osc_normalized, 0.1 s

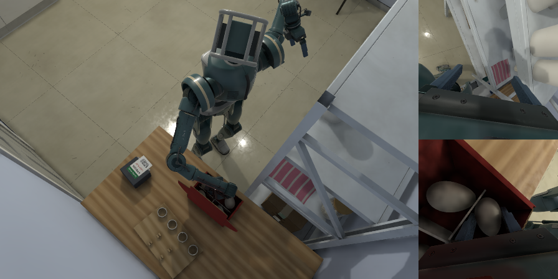R 361 -341 35, -50 -17 -85, -81 43 39, 54. L 156 283 536, 51 19 -84, 84 -31 44, 110. Base. Camera 624 -672 1671, -27 28 -92, 59 81 7

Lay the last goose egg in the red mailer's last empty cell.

[0.000, 0.000, 0.000, 0.000, 0.000, 0.000, -0.26, 0.000, 0.000, 0.000, 0.000, 0.000, 0.000, -1.00, 0.000, 0.000, 0.000]
